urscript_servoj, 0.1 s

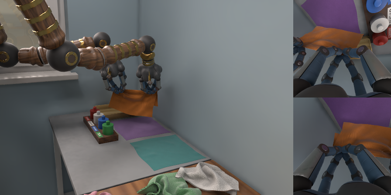R joints -16 24 10 75 9 -74 -91, 817 -63 982, 38 27 -89, -15 96 23, 5, tips 0 -13 178, 11 -2 176, -1 12 177, -12 2 177. L joints -14 11 -11 94 -12 -85 31, 686 44 981, 40 7 -91, -91 -9 -40, 8, tips 0 15 177, 13 1 177, -1 -13 177, -13 0 177. Torso joints 629. Base. Camera -47 -1023 1341, 63 72 -30, 76 -65 3
servoj([-0.2809, 0.4228, 0.1741, 1.3028, 0.1622, -1.2958, -1.5827]) # right
rq_move(248) # right
set_thumb([0.000, -0.013, 0.178]) # right
set_index([0.011, -0.002, 0.176]) # right
set_middle([-0.001, 0.012, 0.177]) # right
set_ring([-0.012, 0.002, 0.177]) # right
servoj([-0.2512, 0.1941, -0.1965, 1.6411, -0.2073, -1.4876, 0.5401]) # left
rq_move(244) # left
set_thumb([0.000, 0.015, 0.177]) # left
set_index([0.013, 0.001, 0.177]) # left
set_middle([-0.001, -0.013, 0.177]) # left
set_ring([-0.013, 0.000, 0.177]) # left
set_torso([0.629])
set_base([0.000, 0.000, 0.0000])

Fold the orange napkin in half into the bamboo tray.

servoj([-0.2884, 0.4575, 0.1524, 1.2397, 0.2019, -1.2582, -1.6507]) # right
rq_move(255) # right
set_thumb([0.000, -0.005, 0.173]) # right
set_index([0.001, 0.000, 0.171]) # right
set_middle([0.000, 0.000, 0.170]) # right
set_ring([0.000, 0.000, 0.170]) # right
servoj([-0.2426, 0.1755, -0.1830, 1.6580, -0.2414, -1.4774, 0.6060]) # left
rq_move(255) # left
set_index([0.010, 0.000, 0.175]) # left
set_middle([0.000, -0.010, 0.176]) # left
set_ring([-0.010, 0.000, 0.175]) # left
